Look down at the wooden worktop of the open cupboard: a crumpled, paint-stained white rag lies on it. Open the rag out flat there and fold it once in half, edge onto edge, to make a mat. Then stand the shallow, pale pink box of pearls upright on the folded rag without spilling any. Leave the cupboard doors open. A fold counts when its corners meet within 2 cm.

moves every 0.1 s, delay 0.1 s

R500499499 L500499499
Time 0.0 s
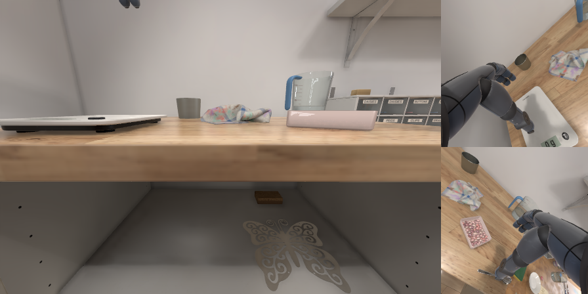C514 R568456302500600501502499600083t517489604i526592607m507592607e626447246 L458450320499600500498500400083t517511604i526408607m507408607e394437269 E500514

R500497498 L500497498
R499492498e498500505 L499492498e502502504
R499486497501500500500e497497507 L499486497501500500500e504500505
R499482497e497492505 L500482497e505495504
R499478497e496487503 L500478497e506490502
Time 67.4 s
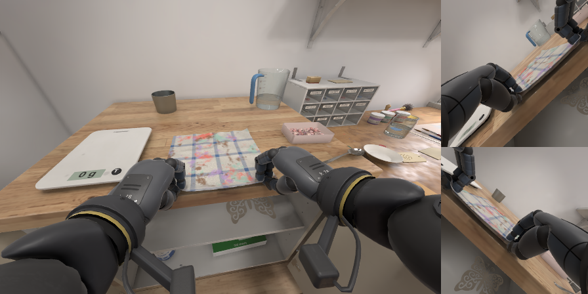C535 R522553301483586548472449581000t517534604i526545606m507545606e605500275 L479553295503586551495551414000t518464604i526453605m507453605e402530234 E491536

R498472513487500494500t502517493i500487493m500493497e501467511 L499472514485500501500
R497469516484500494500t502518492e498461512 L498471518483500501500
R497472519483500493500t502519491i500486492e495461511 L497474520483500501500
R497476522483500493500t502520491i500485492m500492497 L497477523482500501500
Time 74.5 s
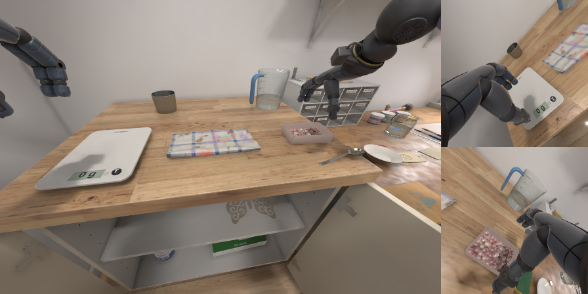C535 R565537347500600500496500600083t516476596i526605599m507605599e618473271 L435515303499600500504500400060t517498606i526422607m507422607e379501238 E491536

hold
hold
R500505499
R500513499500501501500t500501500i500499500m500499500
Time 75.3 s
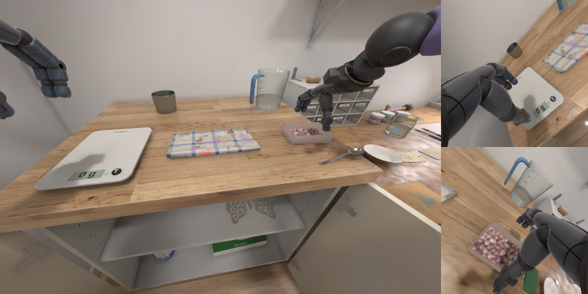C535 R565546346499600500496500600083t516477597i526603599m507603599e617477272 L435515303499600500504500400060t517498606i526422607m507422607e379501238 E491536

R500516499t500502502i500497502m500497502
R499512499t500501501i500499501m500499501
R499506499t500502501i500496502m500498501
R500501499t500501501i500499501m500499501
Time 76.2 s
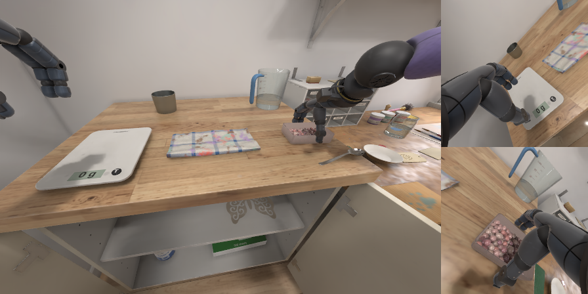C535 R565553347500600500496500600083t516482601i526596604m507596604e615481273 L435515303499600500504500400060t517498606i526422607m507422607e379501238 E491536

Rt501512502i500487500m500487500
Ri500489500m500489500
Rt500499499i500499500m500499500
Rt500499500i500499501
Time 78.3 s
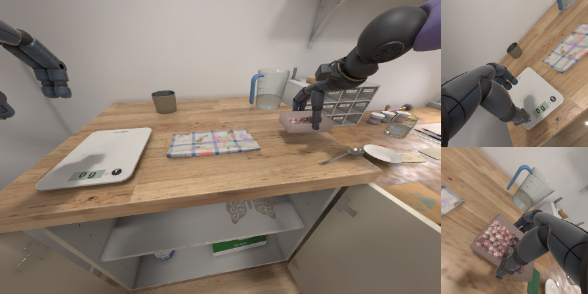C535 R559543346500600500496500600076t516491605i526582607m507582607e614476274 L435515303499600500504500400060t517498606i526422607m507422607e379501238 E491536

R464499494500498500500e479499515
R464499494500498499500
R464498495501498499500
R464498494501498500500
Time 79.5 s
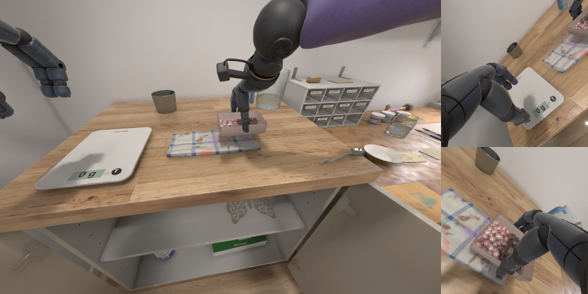C535 R512542341500600500489500599076t516491605i526582607m507582607e583477290 L435515303499600500504500400060t517498606i526422607m507422607e380501238 E491536

R472500495501498500500e475504503
R478503496e479505502
R484507497
R488512497
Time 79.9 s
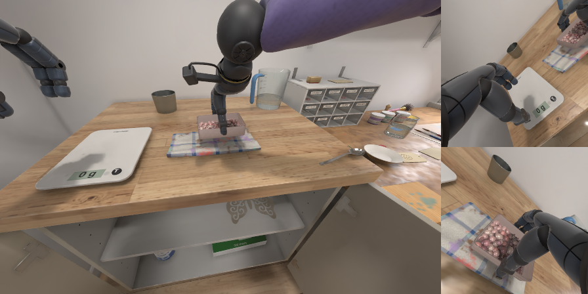C535 R501543340501600501486500599076t516491605i526582607m507582607e572479291 L435515303500600500504500400060t517498606i526422607m507422607e380501238 E491536

R493514499
R498513499
R501507499
hold
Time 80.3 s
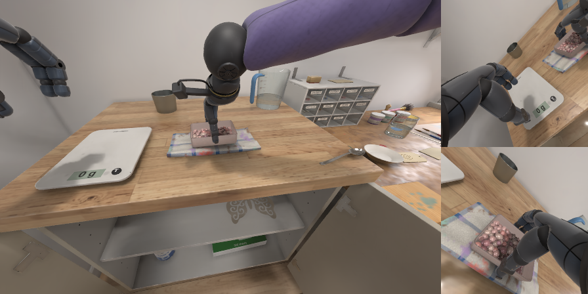C535 R496549339500600501486499599076t516491605i526582607m507582607e568483291 L435515303500600500504500400060t517498606i526422607m507422607e380501238 E491536

hold
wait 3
R502498500
hold
hold
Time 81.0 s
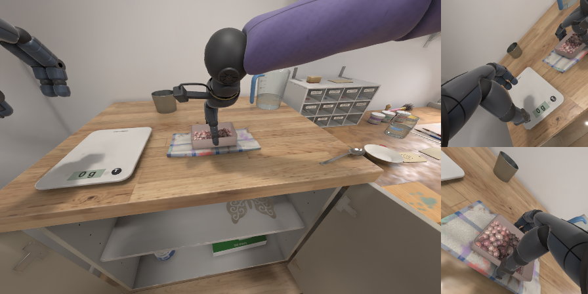C535 R496550339500600501486499599076t516491605i526582607m507582607e568483291 L435515303500600500504500400060t517498606i526422607m507422607e380501238 E491536

hold
R501500499
R501502499
R501504499
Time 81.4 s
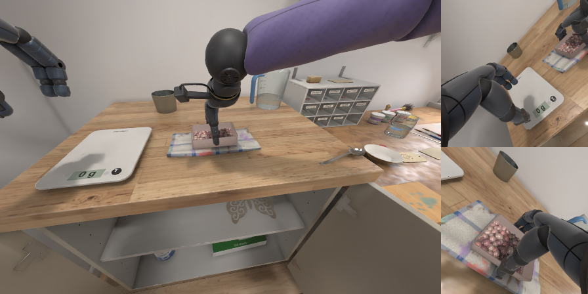C535 R496550340500600501486499599076t516491605i526582607m507582607e568483291 L435515303500600500504500400060t517498606i526422607m507422607e380501238 E491536

R500504499
R500503499
R500503499
R500503499
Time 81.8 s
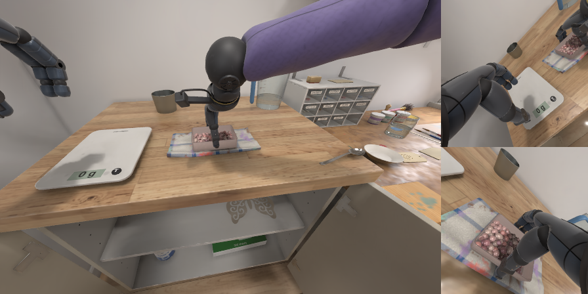C535 R496552340500600501486499599076t516491605i526582607m507582607e568485291 L435515303500600500504500400060t517498606i526422607m507422607e380501238 E491536

R501498499
hold
hold
hold
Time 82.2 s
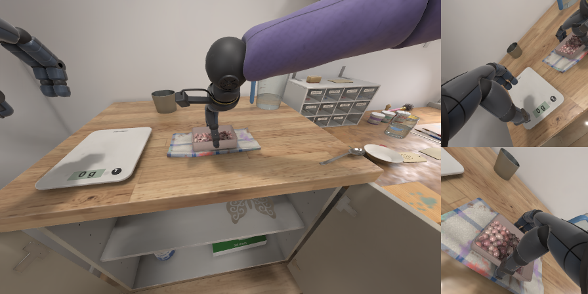C535 R496552340500600500486500599076t516491605i526582607m507582607e568485291 L435515303500600500504500400060t517498606i526422607m507422607e380501238 E491536

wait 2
Rt501510503i500493500m500496500
Rt500503501i500498500m500499500
Rt500499500i500501500m500501500
Rt500497499i500503500m500503500
Rt500496498i500505500m500505500
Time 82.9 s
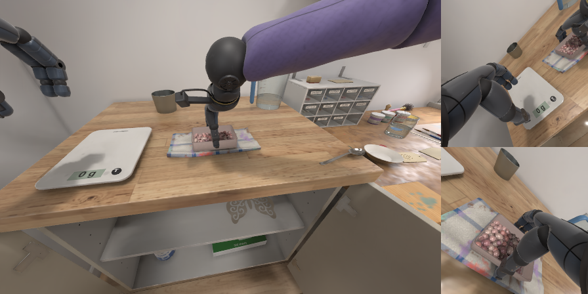C535 R496552340500600501486499599078t516490604i526583606m507583606e568485291 L435515303500600500504500400060t517498606i526422607m507422607e380501238 E491536

Rt500492496i500511499m500511499
Rt500496498i500509499m500509499
Rt500501500i500505499m500505499
Rt500501501i500503499m500503499
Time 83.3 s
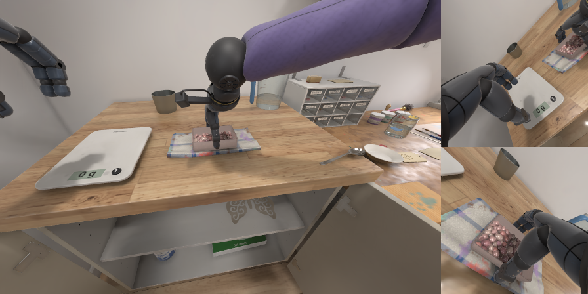C535 R496552340500600501486499599083t516484602i526592606m507592606e568485291 L435515303500600500504500400060t517498606i526422607m507422607e380501238 E491536

R500494498
R501489498i500502499m500502499
R501486499t501500499i500502499m500502499
R501484500
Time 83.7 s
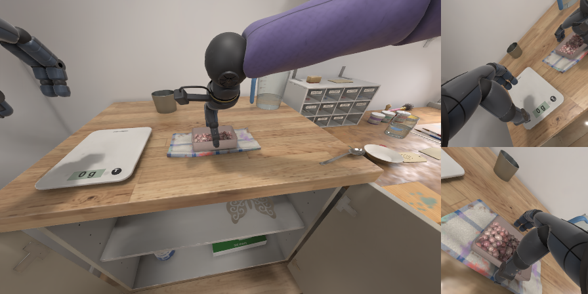C535 R496550339500600501486499599083t516485602i526595605m507595605e568484291 L435515303500600500504500400060t517498606i526422607m507422607e380501238 E491536

R501477499
R503471498
R510468496e511481501
R518469493
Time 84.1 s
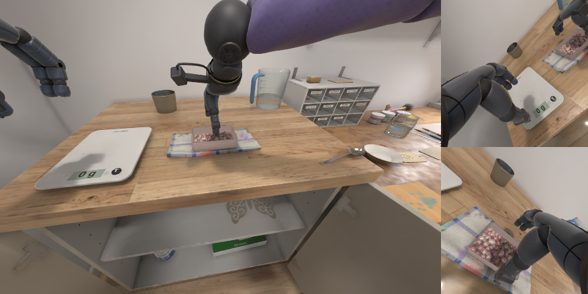C535 R497541340500600501486499599083t517485602i526596604m507596604e570480291 L435515303500600500504500400060t517498606i526422607m507422607e380501238 E491536

R529473490
R537478487
R543480485
R544480484499500500500e543487487
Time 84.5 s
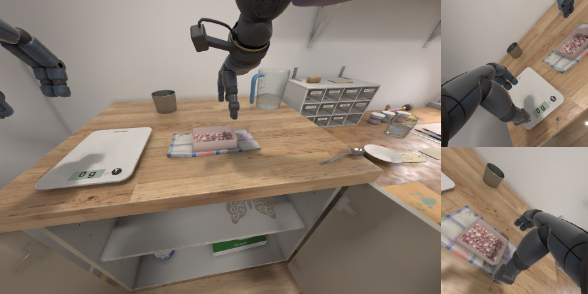C535 R508530336500600501486499599083t517485602i526596604m507596604e583472290 L435515303500600500504500400060t517498606i526422607m507422607e380501238 E491536

R544480485e542487484
R542481485e539489482
R539482486
R534484488
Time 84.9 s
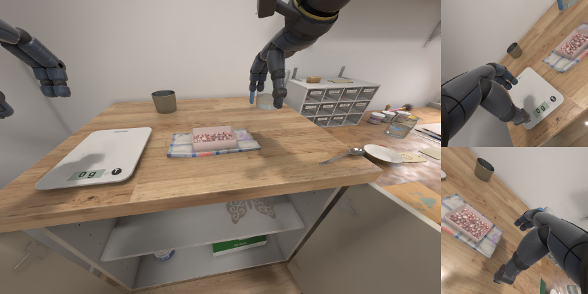C535 R526522329500600501486499599083t517485602i526596604m507596604e602467283 L435515303500600500504500400060t517498606i526422607m507422607e380501238 E491536

R525488491
R516492493
R508496496
hold
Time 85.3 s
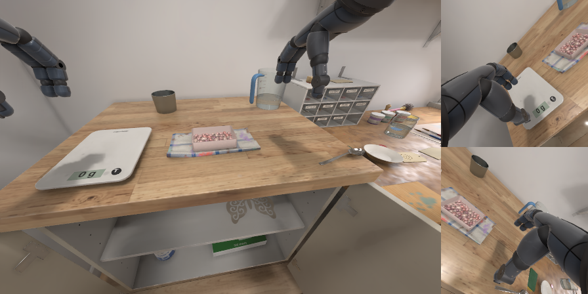C535 R538516325500600501486499599083t517485602i526596604m507596604e612466276 L435515303500600500504500400060t517498606i526422607m507422607e379501238 E491536

hold
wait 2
R499499499
hold
hold
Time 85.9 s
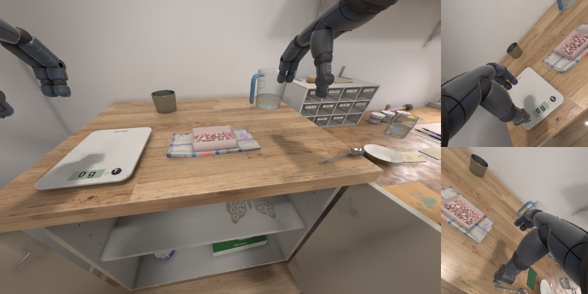C535 R538516325500600500486500599083t517485602i526596604m507596604e613466275 L435515303500600500504500400060t517498606i526422607m507422607e380501238 E491536

hold
hold
hold
hold
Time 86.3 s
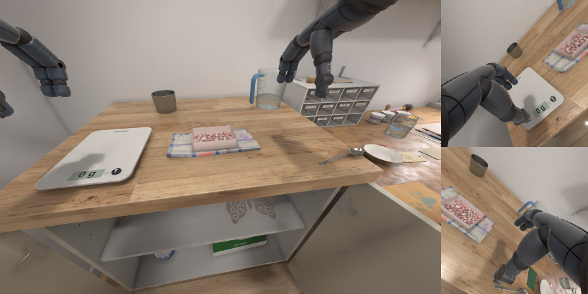C535 R538516325500600500486500599083t517485602i526596604m507596604e613466275 L435515303500600500504500400060t517498606i526422607m507422607e380501238 E491536

hold
hold
hold
hold
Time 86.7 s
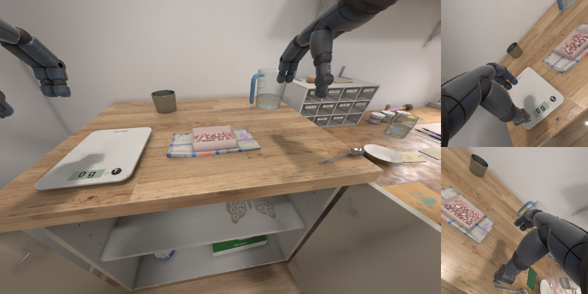C535 R538516325500600500486500599083t517485602i526596604m507596604e613466275 L435515303500600500504500400060t517498606i526422607m507422607e380501238 E491536

done
